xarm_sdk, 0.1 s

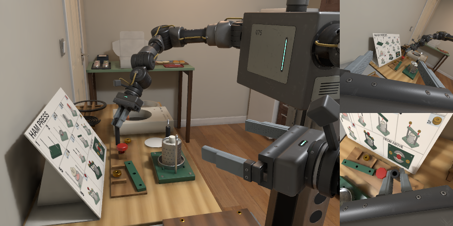R 609 -227 965, 55 38 -74, 58 -82 0, 17. L 497 418 1179, 45 -89 -7, -89 -45 9, 110. Camera 715 763 1364, -29 -89 -34, -95 30 2
right.set_servo_cartesian([609.2, -227.2, 964.6, 179.8, -41.9, 35.2])
right.set_gripper_position(132)
left.set_servo_cartesian([496.8, 418.3, 1178.7, 128.7, -83.6, -11.8])
left.set_gripper_position(850)

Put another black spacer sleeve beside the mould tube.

right.set_servo_cartesian([597.7, -209.8, 1005.5, 179.8, -41.9, 36.7])
right.set_gripper_position(76)
left.set_servo_cartesian([496.7, 418.6, 1178.7, 128.7, -83.6, -11.8])
